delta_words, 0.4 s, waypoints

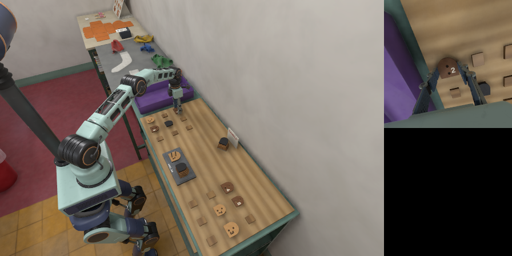R -130 955 1079, 0 100 -1, 44 -1 -90, 56. Base. Camera 995, -2 73 68, 100 3 0

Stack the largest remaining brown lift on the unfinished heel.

R right 1 up 29 near 26 tipaway 0 close 3
